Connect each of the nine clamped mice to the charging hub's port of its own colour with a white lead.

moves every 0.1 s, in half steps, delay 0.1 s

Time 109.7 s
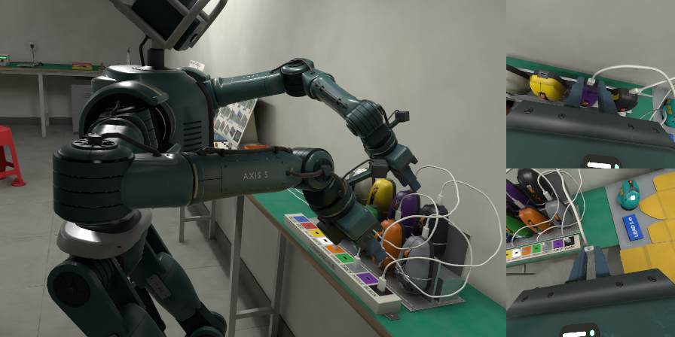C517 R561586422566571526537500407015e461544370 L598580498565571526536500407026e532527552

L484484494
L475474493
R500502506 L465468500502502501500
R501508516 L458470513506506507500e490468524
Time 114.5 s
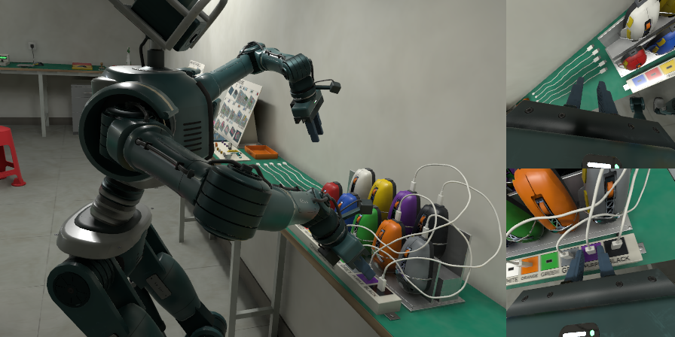C517 R571617463566571525535500406028e499554388 L551569565539587530463544418026e502520618

hold
R495496497 L500500500502502501500
R488488495 L500500500503504503500
R479476492e485478486 L500500500506506505500
R470466490498498501500e480474483 L498500501507510508500
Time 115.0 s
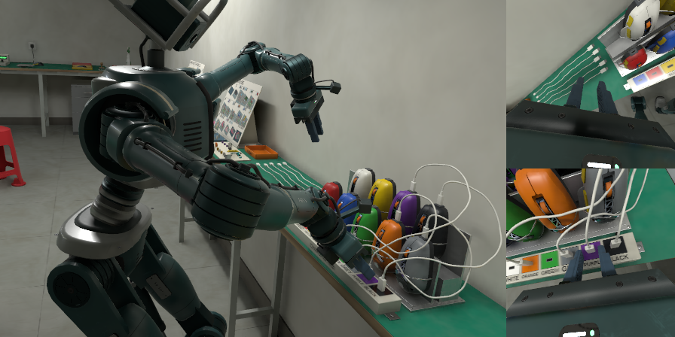C517 R570616462566571525535500406028e498554387 L551569565538587530462545419026e502520618

R461456489493496506500e477466480 L499500502510512512500
R457450490490492509500e479460485 L499500502512514511500e505494496
R458448492484490515500 L498500501512516513500
R458450494479488519500 L498500501512516513500
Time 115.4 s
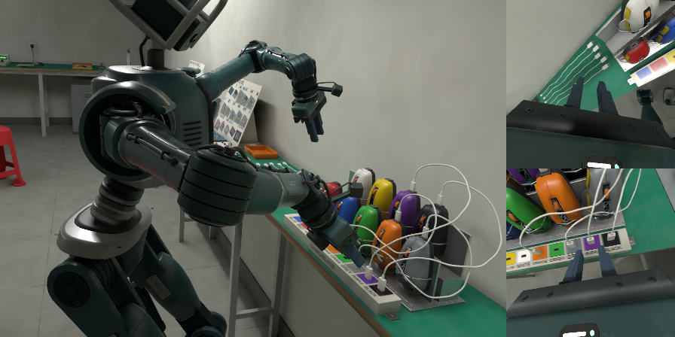C517 R563608460564573524537498407028e494547383 L551569565535588533454546424026e503519616

R461448495475484522500 L499500502512516513500
R462448497474482524500 L499500502512516513500
R462448497474484524500 L498500501512516513500
R462446497474484524500 L498500501512516513500
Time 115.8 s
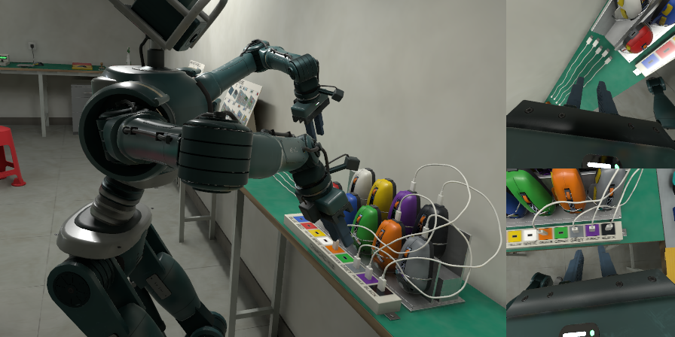C517 R554596459550585517548489413028e493536384 L550569565530588537439547436026e505518614

R461446495474484524500 L499500502512516513500
R462446497474484524500e512448526 L499500502510514514500
R465450496475484522500 L501500502510514512500
R472458496479486519500 L500500500509512510500
